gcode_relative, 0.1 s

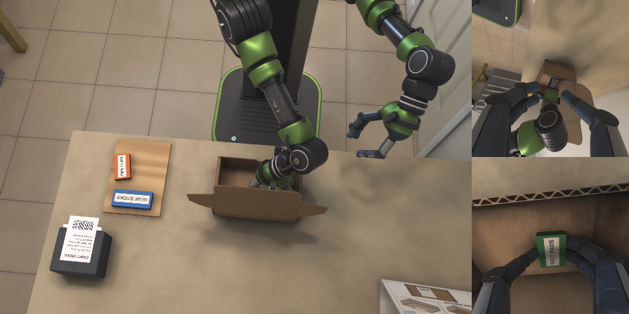R 580 41 21, 14 1 -99, -3 100 1, 37, tips 0 -25 145, 12 30 146, -12 29 146. L 483 233 205, 22 -58 -79, 94 34 0, 32, tips 0 25 145, 12 -24 147, -12 -23 146. Base. Camera 947 14 1193, -37 -7 -93, -13 99 -2

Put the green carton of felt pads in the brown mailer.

T1 G91 G1 X0.0 Y0.0 Z0.0 A0.0 B0.0 C0.0 S21.7
T1 M100 (thumb) 0.0 -2.7 1.2
T1 M100 (index) 0.0 1.3 0.4
T1 M100 (middle) 0.0 3.8 1.4
